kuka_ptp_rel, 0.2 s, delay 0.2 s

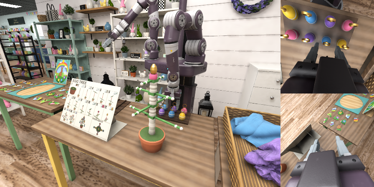R joints 48 -7 1 141 -88 -18 71, 354 -417 1226, 68 -31 -67, -41 -91 0, 56. L joints -3 26 57 110 -54 -5 -102, 228 166 858, -17 -6 -98, -37 93 1, 56. Torso joints 799. Base. Camera 934 618 1269, -63 -68 -36, -73 68 -1

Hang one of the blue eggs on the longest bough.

L: PTP_REL {A1 -0.41, A2 1.48, A3 6.05, A4 -7.32, A5 1.16, A6 -0.45, A7 -1.32}
